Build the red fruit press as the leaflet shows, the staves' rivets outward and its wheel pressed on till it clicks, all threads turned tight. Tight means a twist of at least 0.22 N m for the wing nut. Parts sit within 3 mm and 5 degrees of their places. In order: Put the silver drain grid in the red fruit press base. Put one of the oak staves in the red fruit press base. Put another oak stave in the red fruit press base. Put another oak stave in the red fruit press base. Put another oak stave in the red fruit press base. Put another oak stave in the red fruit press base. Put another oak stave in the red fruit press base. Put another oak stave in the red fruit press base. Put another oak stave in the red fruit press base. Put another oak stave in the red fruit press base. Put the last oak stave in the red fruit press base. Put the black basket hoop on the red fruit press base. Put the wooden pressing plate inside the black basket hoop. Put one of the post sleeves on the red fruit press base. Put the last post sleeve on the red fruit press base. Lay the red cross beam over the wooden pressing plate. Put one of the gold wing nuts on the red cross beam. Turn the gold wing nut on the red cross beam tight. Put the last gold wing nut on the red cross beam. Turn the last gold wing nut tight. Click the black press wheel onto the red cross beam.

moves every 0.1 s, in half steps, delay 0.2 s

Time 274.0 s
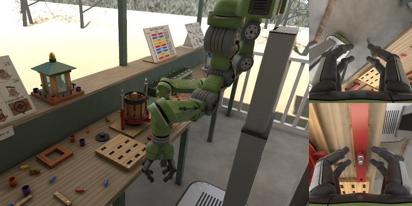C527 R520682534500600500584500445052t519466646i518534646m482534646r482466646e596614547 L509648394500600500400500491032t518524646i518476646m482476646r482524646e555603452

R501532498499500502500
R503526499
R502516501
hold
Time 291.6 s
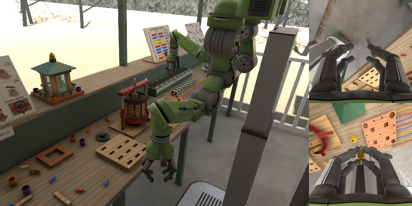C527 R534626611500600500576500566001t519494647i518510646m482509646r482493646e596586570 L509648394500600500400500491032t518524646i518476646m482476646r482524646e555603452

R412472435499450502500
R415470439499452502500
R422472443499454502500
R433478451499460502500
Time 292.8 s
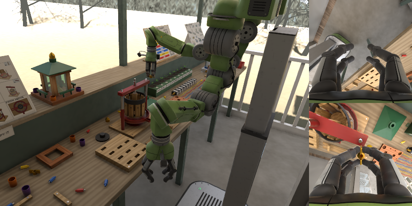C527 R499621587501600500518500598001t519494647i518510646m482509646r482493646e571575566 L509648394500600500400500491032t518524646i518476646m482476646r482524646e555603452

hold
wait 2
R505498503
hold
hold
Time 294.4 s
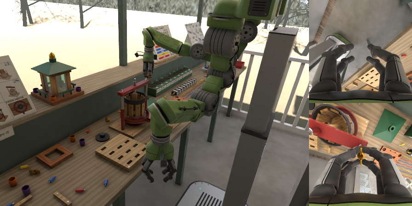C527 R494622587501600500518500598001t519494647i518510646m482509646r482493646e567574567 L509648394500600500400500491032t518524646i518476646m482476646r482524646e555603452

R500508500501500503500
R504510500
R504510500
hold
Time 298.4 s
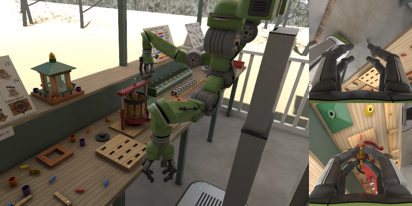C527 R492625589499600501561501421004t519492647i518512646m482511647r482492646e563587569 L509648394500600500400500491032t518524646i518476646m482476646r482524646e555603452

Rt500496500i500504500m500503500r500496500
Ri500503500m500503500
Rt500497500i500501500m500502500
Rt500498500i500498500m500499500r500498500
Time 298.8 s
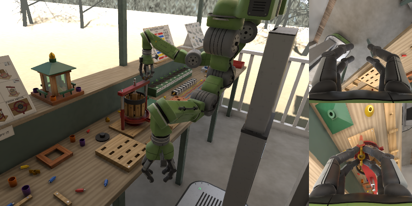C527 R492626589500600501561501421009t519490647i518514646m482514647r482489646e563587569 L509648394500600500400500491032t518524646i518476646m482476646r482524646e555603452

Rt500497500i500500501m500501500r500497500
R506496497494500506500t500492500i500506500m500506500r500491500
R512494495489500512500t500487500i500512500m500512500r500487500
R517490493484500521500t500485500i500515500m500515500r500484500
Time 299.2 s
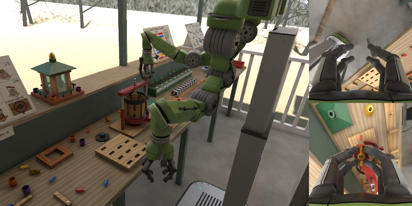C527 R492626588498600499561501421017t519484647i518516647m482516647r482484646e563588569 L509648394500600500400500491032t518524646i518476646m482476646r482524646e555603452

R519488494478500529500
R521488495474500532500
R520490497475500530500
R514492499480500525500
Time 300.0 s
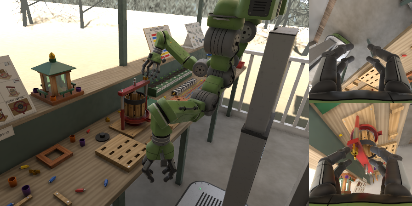C527 R495623586467591475561500421046t519469647i518531647m482531647r482468646e577603573 L509648394500600500400500491032t518524646i518476646m482476646r482524646e555603452

hold
R514496494
R524494485
R525496470
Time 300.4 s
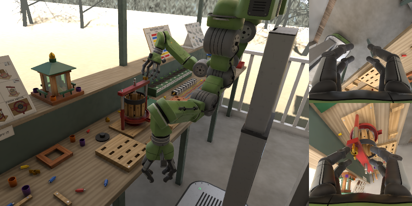C527 R496623586467591475561500421046t519469647i518531647m482531647r482468646e578603573 L509648394500600500400500491032t518524646i518476646m482476646r482524646e555603452

R518498457500498500500
R499498450t500503499
R478498457
R459500474t499504499
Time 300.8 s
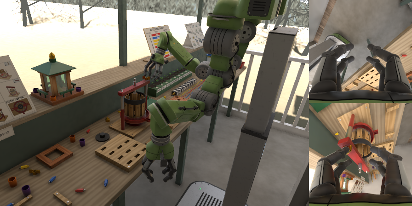C527 R499622578467591475561501421049t519466647i518531647m482531647r482468646e581605569 L509648394500600500400500491032t518524646i518476646m482476646r482524646e555603452

R453500495
R457500520t499500500
R470500539
R494500549t500497501
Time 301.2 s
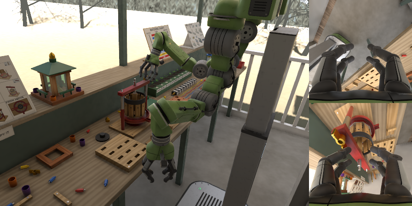C527 R490622576468591474561500421043t518472646i518531647m482531647r482468646e574602569 L509648393500600500400500491032t518524646i518476646m482476646r482524646e555603452

R517500550t500495501
R537498538
R550498522t500495501
R552500496t501497501
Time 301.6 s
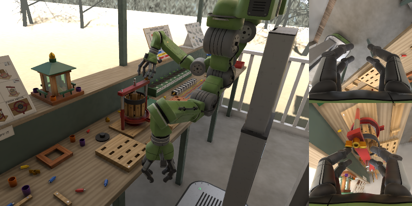C527 R490622584467591474561500421045t518470646i518531647m482531647r482468646e573601573 L509648394500600500400500491032t518524646i518476646m482476646r482524646e555603452

R544500471
R525500457t501502500
R506500451t500504499
R480500456t500505499
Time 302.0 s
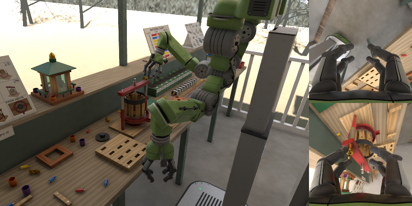C527 R499622581466591475561501421052t519464648i518531647m482531647r482468646e581605570 L509648394500600500400500491032t518524646i518476646m482476646r482524646e555603452

R463500467t500506499
R454498489
R454498514
R468498535
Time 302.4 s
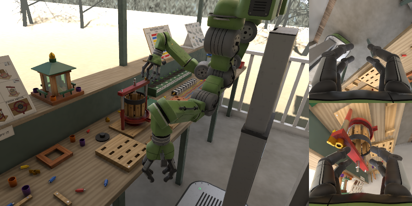C527 R494623574467591475561500421045t519470646i518531647m482531647r482468646e578605568 L509648394500600500400500491032t518524646i518476646m482476646r482524646e555603452

R488500548t499497500
R512500549t499496500
R531500544t500495501
R548500525t500495501
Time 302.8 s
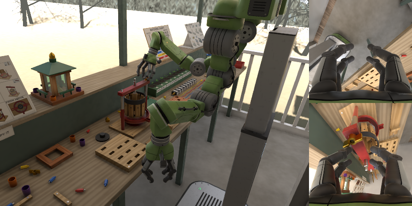C527 R489622582467591474562500421044t518472646i518531647m482531647r482468646e573601572 L509648393500600500400500491032t518524646i518476646m482476646r482524646e555603452

R553500503
R546498477
R532498460t501501500
R510500451t501503500
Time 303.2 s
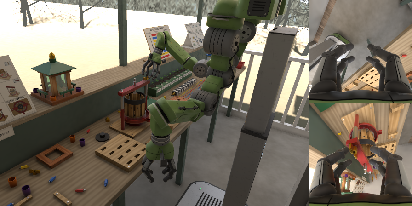C527 R497623585466591475561501421050t518465647i518531647m482531647r482468646e578603573 L509648394500600500400500491032t518524646i518476646m482476646r482524646e555603452

R487500452t501505499
R467500464
R455500483t499505499
R454498510t499502500
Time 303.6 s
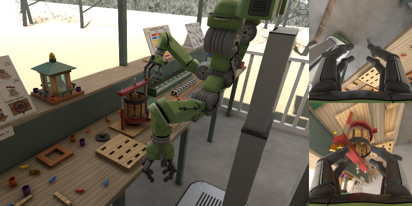C527 R496623575467591475561500421047t519469646i518531647m482531647r482468646e579605568 L509648394500600500400500491032t518524646i518476646m482476646r482524646e555603452

R462500530
R483500545t499498501
R504500552t500496501
R529498544t500494501
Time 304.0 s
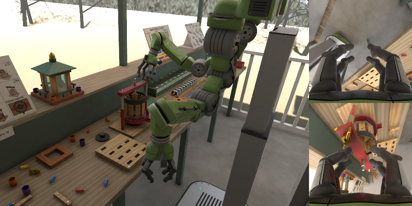C527 R488623579468591474561500421042t518474646i518531647m482531647r482468646e573601571 L509648393500600500400501491032t518524646i518476646m482476646r482524646e555603452

R545498531t500494501
R553500507
R550500483
R535500464t501501500
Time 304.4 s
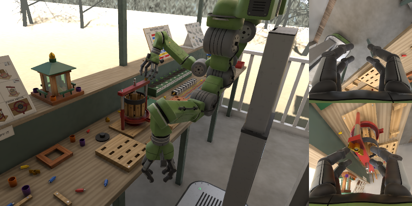C527 R494623586467591475561500421049t518467647i518531647m482531647r482468646e576602573 L509648394500600500400500491032t518524646i518476646m482476646r482524646e555603452

R516500452
R491500452t501504500
R472500458t500505499
R464500474t500505499
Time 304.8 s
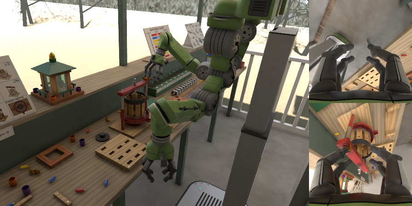C527 R499623578466591475561501421051t519464647i518531647m482531647r482468646e581606569 L509648394500600500400500491032t518524646i518476646m482476646r482524646e555603452

R464498492t499503499
R478498502
Rt499499501
R504498502t500497501
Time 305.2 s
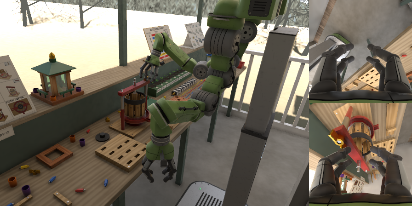C527 R492623574467591474561500421044t519471646i518531647m482531647r482468646e576604568 L509648394500600500400500491032t518524646i518476646m482476646r482524646e555603452

hold
R502496501t500502500i500497499m500497500r500502500
R502486501t500508500i500491500m500492500r500508500
R503476504501500498500t500511500i500488500m500488500r500512500
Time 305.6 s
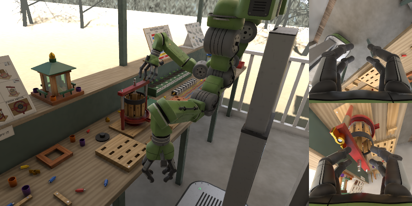C527 R492623574467591474561500421044t518471646i518531647m482531647r482468646e576604568 L509648394500600500400500491032t518524646i518476646m482476646r482524646e555603452

R502480513506496492500t500504500i500490500m500489500r500512500
R500490521512490486500t500504500m500495500r500505500
R499498531518484478500t500500501i500499500m500499500
R501502541526480473500t500508498i500490497m500490497r500509497
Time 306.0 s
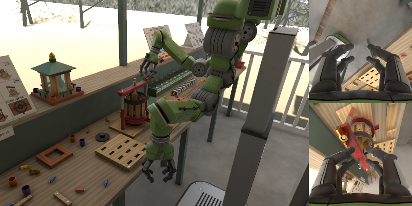C527 R491620576471593477563500422024t518480646i518520647m482520647r482480646e574601569 L509648394500600500400500491032t518524646i518476646m482476646r482524646e555603452

R502502544528480472500t500501500i500499500m500498500r500502500
R502504539527482474500t500506498i500492497m500491497r500508498
R502510530522486480500t500498501i500503501m500503501r500498501
R503516520515490488500
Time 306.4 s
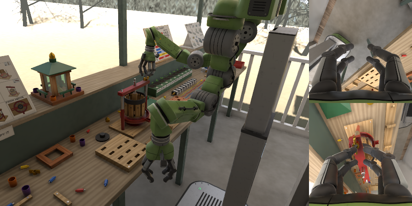C527 R492621584492599491573500432014t518484646i518515646m482515646r482484645e566589569 L509648394500600500400500491032t518524646i518476646m482476646r482524646e555603452

R505524512509494496500i500505502
R504524505r500498501
R504516500
R503506499
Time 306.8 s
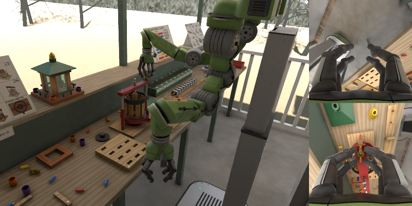C527 R492625588500600500577500436018t518483647i518517646m482517646r482483646e563585569 L509648394500600500400500491032t518524646i518476646m482476646r482524646e555603452

Re503474499
Re503474499
Re503472499
Re504478500 Le500502500
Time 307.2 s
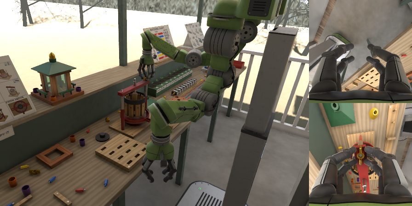C527 R492627588500600500577500436019t518483647i518517647m482517646r482483647e563587568 L509648394500600500400500491032t518524646i518476646m482476646r482524646e555603452

hold
hold
hold
Rt500503500i500497500m500498500r500503500
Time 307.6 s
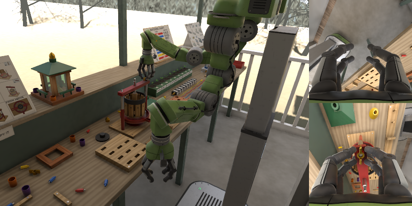C527 R492627588500600500577500437019t518483647i518517647m482517646r482483647e564584568 L509648394500600500400500491032t518524646i518476646m482476646r482524646e555603452

Rt500505500i500495500m500496500r500505500
Rt500505500i500495500m500496500r500505500
Rt500505500i500495500m500496500r500505500
Rt500505500i500495500m500496500r500505500
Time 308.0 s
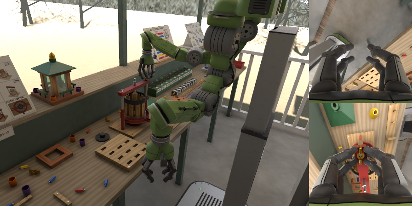C527 R492627588500600500577500436012t518487647i518514647m482515646r482486647e564584568 L509648394500600500400500491032t518524646i518476646m482476646r482524646e555603452

Rt500505500i500495500m500495500r500505500
Rt500503500i500497500m500495500r500505500
Rt500500499i500499499m500495500r500500499
Rt500507497i500489496m500492497r500509496
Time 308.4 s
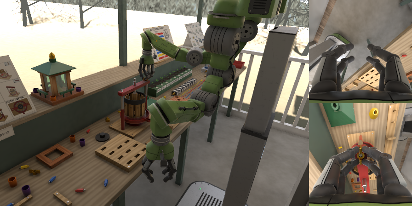C527 R492626588500600500577500436003t518491647i518511647m482510647r482490647e564584568 L509648394500600500400500491032t518524646i518476646m482476646r482524646e555603452

Rt500517491i500475487m500478488r500524487
Rt500526485i500464477m500467477r500536477
Rt500528483i500462474m500465475r500538474
R504496502500502500500
R504496502500514500500t500526484r500536475
R504496502500526500500
R504496500500542500500
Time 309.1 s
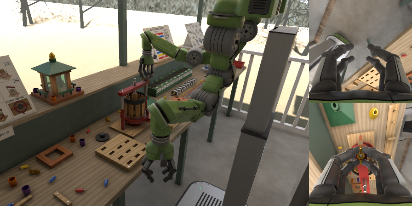C527 R492627588500600500576500435000t518493646i518508647m482508646r482493646e564584568 L509648394500600500400500491032t518524646i518476646m482476646r482524646e555603452

R504496500500552500500
R504496502499546502500
R504496500499534502500
R504496500500530500500
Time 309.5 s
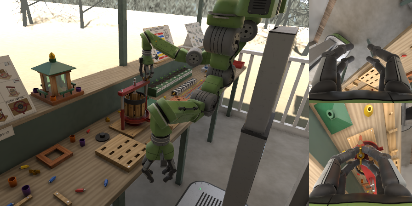C527 R492627588500600500556500417000t518493646i518508646m482508646r482492646e563585568 L509648394500600500400500491032t518524646i518476646m482476646r482524646e555603452

R502496501500532500500
R502496501500544500500
R504496500500558500500
R504496502500560500500
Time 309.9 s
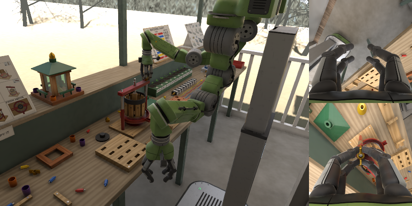C527 R492627588500600500531500405000t518493646i518508646m482508646r482493646e563587568 L509648394500600500400500491032t518524646i518476646m482476646r482524646e555603452

R502496501500552500500
R504496500500538500500
R504496500500526500500
R502496501500532500500
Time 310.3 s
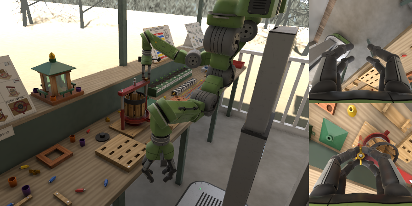C527 R492627588500600500492500400000t519493646i518508646m482508646r482492646e563588569 L509648394500600500400500491032t518524646i518476646m482476646r482524646e555603452

R502496501502544501500
R504496500501556503500
R502496501499560502500
R502498501500552500500
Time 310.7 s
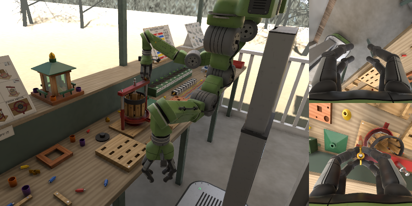C527 R492627588500600500470500405000t519493646i518508646m482508646r482493646e562589569 L509648394500600500400500491032t518524646i518476646m482476646r482524646e555603452

R502496501500538500500
R502496501500530500500
R502496501500530500500
R502496501500534500500
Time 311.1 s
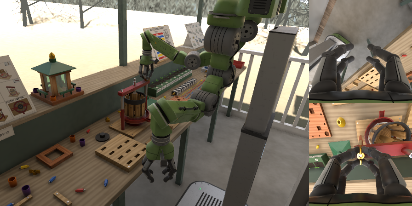C527 R492627588500600500437500422000t519493646i518508646m482508646r482492646e562590569 L509648394500600500400500491032t518524646i518476646m482476646r482524646e555603452

R502496501500538500500
R502496501500532500500
R502496501501526503500
R502496501501534503500
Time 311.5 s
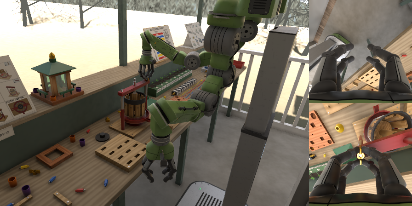C527 R492627588501600500420501440000t519493646i518508646m482508646r482493646e561591569 L509648394500600500400500491032t518524646i518476646m482476646r482524646e555603452

R502496501500548500500
R502498501500558500500
R502496501500560500500
R502496501500550500500
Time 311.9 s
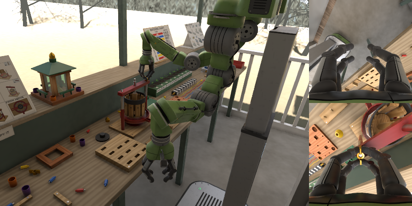C527 R492627588500600500407500462000t518493646i518508646m482508646r482493646e561592569 L509648394500600500400500491032t518524646i518476646m482476646r482524646e555603452

R502496501500536500500i500464475m500464474r500535476
R502496501500532500500
R502498501502534501500
R502498501502544501500i500466476m500463474r500533477
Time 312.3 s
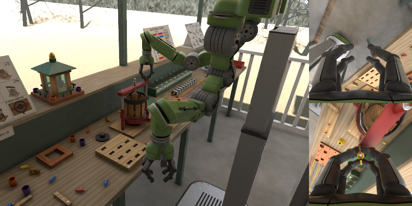C527 R492627588501600500400501496000t518492647i518507646m482509646r482494646e561592569 L509648394500600500400500491032t518524646i518476646m482476646r482524646e555603452

R504496502500552500500
R502498501499548502500
R502498501499536502500t501529483i500467477m500461473r500531479
R504498502500520500500i500469478
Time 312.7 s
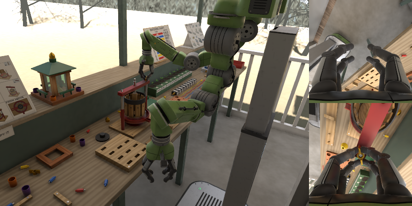C527 R492627588501600500403501525000t518491647i518506646m482511646r482495645e561592569 L509648394500600500400500491032t518524646i518476646m482476646r482524646e555603452

hold
hold
R502498501502494501500t501524488i500476485m500468482r500523486 L497484505500498500500t500498500i500502500m500502500r500498500
R504498502502484501500t500508497i500491496m500488495r500508496 L491472513500496500500t500496500i500505500m500505500r500496500
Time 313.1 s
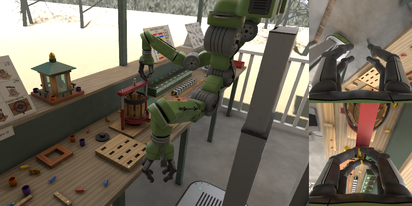C527 R492627588501600500408501539000t517490647i518505646m482511647r482496645e561592569 L509648394500600500400500491032t518524646i518476646m482476646r482524646e555603452

R504496502502478501500t500499500i500501500m500501500r500500499 L480474530500490500500t500496500r500496500
R503494504502480501500t500498500m500502500r500500499 L470482548500482500500t500496500i500504500m500504500r500496500
R504478502499488502500t500497500i500500499m500503500r500500499 L457484568500474500500i500504499m500504499r500496499
R504462500t500497500i500500499m500503500r500501499 L447484583500470500500t500492497i500512496m500512496r500488496
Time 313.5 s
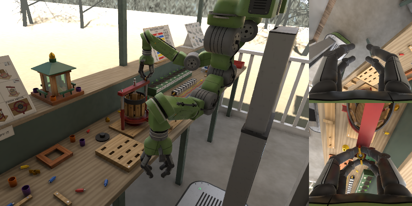C527 R492627588500600500404500529002t518489647i518507647m482511647r482493646e561592569 L507644397501600500401501488024t518520646i518480646m482480646r482521646e555602453

R512454504500502500500t500495500i500506499m500506500r500496499 L443484590499466502500t500499500i500502500m500502500r500498500
R522460509501504498500i500509500r500492500 L442484592502466501500t500494499i500508498m500508498r500492498
R542478520500512500500t501497499m500503500 L445484595502466501500t500503502i500495502m500494502r500505502
R563498531500518500500r500495501 L449484597502464501500m500495502
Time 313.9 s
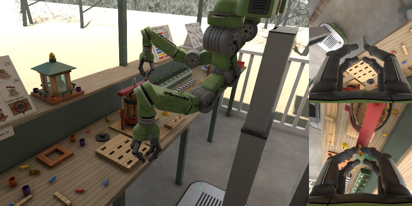C527 R492621589499600500403499524008t518485647i518509646m482515647r482491646e562586569 L496641413500600499406500467010t518514645i518488644m482488644r482513644e554603458

R586512543500526500500 L454484600502464501500i500494502
R600514551500530500500 L456482601502466501500
R607518554499532497500r500499500 L458482605502466501500
R607518554499532497500 L463484605502466501500
